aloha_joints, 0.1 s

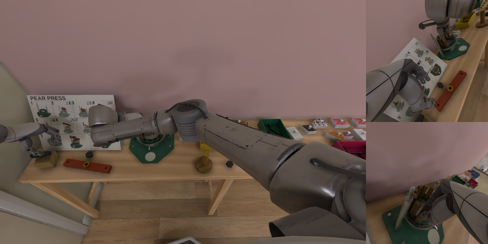R joints 71 0 -84 60 45 -106 154, 677 61 984, 19 -2 -98, 26 -96 7, 0, tips 17 39 134, 17 60 135, 7 48 68, -11 47 60. L joints 53 84 -73 108 93 -31 -13, 607 402 1057, 0 0 -100, -72 70 0, 48, tips 13 -18 134, 24 -83 136, 6 -83 135, -11 -84 131. Torso joints 901. Base. Head -15 48. Camera 133 -17 1598, 64 -18 -75, -26 -97 0
[0.932, 1.460, -1.274, 1.883, 1.628, -0.540, -0.221, 0.47, 0.013, -0.018, 0.134, 0.024, -0.083, 0.136, 0.006, -0.083, 0.135, -0.011, -0.084, 0.131, 1.234, -0.005, -1.473, 1.049, 0.789, -1.845, 2.692, 0.00, 0.017, 0.039, 0.134, 0.017, 0.060, 0.135, 0.007, 0.048, 0.068, -0.011, 0.047, 0.060, 0.901, 0.000, 0.000, 0.000, -0.263, 0.839]

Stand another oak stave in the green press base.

[0.932, 1.460, -1.274, 1.883, 1.628, -0.540, -0.220, 0.47, 0.013, -0.018, 0.134, 0.024, -0.083, 0.136, 0.006, -0.083, 0.135, -0.011, -0.084, 0.131, 1.230, -0.005, -1.476, 1.047, 0.786, -1.841, 2.693, 0.00, 0.020, 0.071, 0.118, 0.024, 0.028, 0.118, 0.007, 0.048, 0.067, -0.011, 0.047, 0.060, 0.901, 0.000, 0.000, 0.000, -0.260, 0.838]
